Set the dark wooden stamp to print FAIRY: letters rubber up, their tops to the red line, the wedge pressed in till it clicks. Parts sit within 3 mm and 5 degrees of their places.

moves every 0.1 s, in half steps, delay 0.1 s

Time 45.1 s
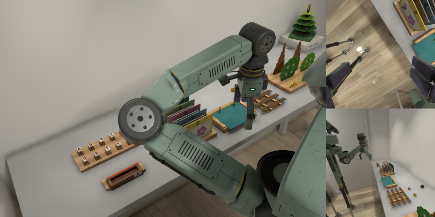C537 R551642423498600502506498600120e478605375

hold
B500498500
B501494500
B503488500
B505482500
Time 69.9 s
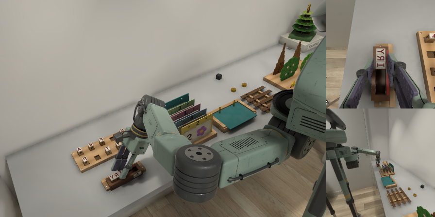C537 R450690415452582469446500584029e508620350

hold
R500482500500500500507
R497468501
R482466511
R462472526
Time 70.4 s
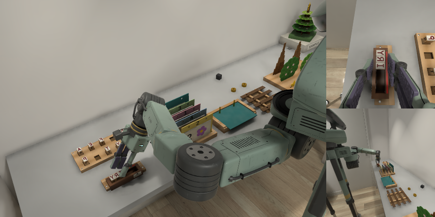C537 R450687415452582469446500584035e508618350

R440484544499500502500
R426496554
R421502559499500502500
R418500562499500504500
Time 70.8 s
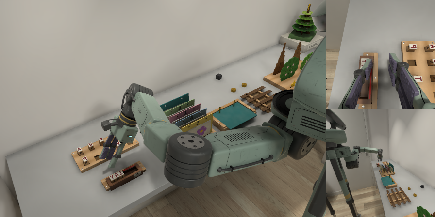C537 R439683423452582469446500584036e502618360

R418500562
R418500560
R421502557499502504500
R426502556
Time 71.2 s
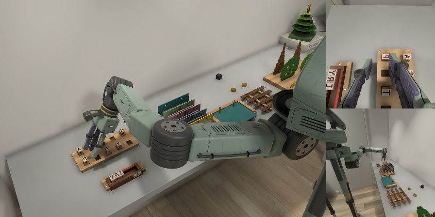C537 R421683436451581468445500584036e494622377

R442508545
R457512530
R476510516
hold
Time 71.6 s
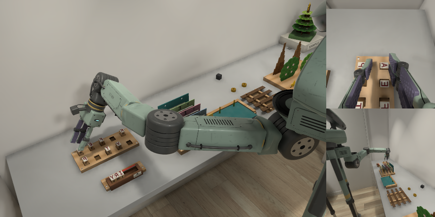C537 R408684446450581468446500584036e490627391

hold
R501498498499500502500
R500502500
R499514502
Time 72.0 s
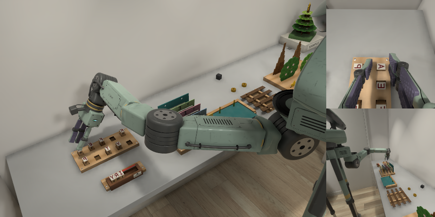C537 R407685446449580468446500584036e490627392

R499526502500500500497
R499526502
R500520500500500500492
R500510500
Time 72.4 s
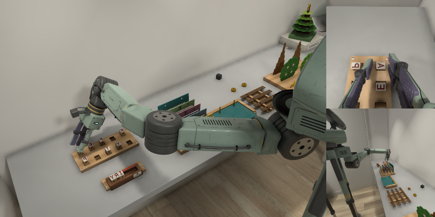C537 R407689446449580467446500584033e490629393

R500504500
hold
R500500500500500500488
hold
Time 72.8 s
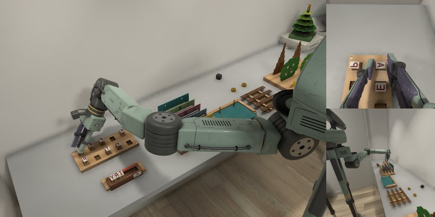C537 R407690446449580468446500584028e490630393

hold
hold
hold
R500500500500500500494
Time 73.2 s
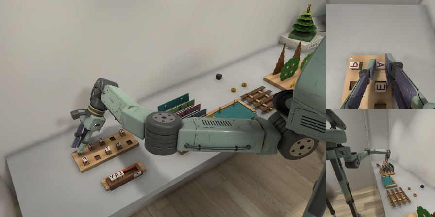C537 R407690446449580467446500584021e490630393

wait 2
R500484500
R501464498
R511448493
R528448484
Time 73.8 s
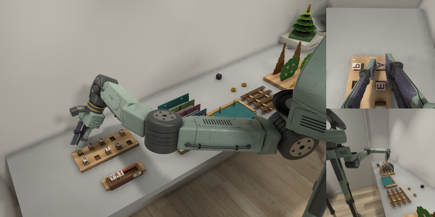C537 R408685446449580468446500584021e490628392

R554466467
R579486449
R591498443
R594500442
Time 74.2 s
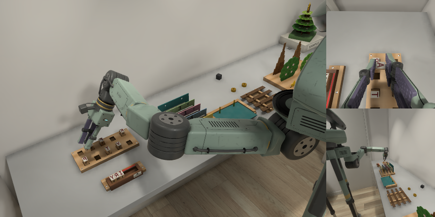C537 R421679438448579468446499584021e493621381

R594502442
R591502443
R591502443
R588504446
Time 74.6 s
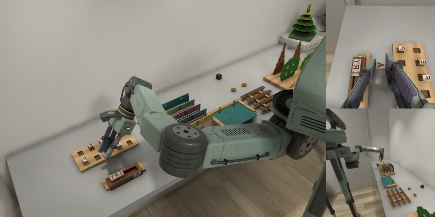C537 R441679426448579468446499584021e501616363

R573510456
R549514469
R526512483
hold
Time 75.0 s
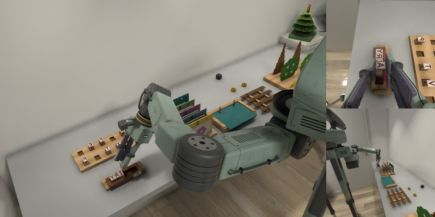C537 R454681418449580468446499584021e508614352

hold
hold
R499516502
R499530502501502498500
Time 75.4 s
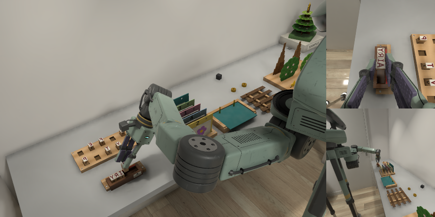C537 R454681417449580467446500584021e509614352

R497532501
R497526501
R498520499
R497518497
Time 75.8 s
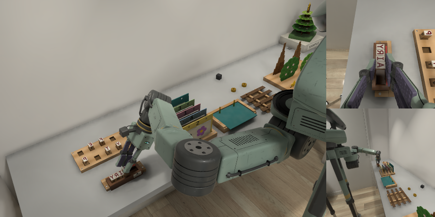C537 R454688418450580468446500584021e507617352

R497512497
hold
hold
R500504500500500500510
R500504500500500500508
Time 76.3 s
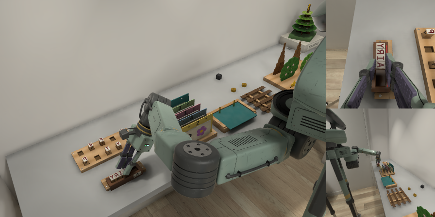C537 R454690417450580468446500584021e507619352

hold
hold
R498500499
hold
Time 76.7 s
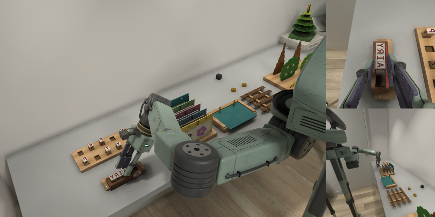C537 R454690417450580468446500584029e507619352

hold
hold
R500482500500500500507
R499468504
